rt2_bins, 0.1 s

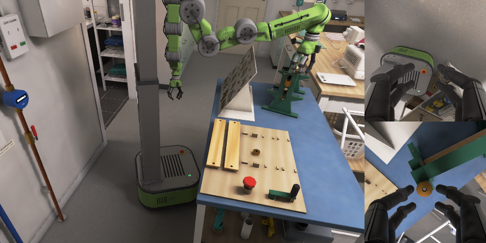R 596 -352 1113, -1 0 -100, 91 41 0, 39, tips 18 -28 147, 18 27 147, -18 26 146, -18 -26 146. L 135 388 604, -6 -20 -98, 98 19 -10, 40, tips 18 28 147, 18 -27 147, -18 -27 147, -18 27 147. Base. Camera -225 -1327 1574, 20 80 -56, 97 -22 3

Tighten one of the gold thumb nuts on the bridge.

0 130 130 128 128 128 173 176 128 128 128 128 128 128 128 128 128 128 128 128 128 128 128 128 128 128 174 128 128 128 128 128 128 128 128 128 128 128 128 128 128 128
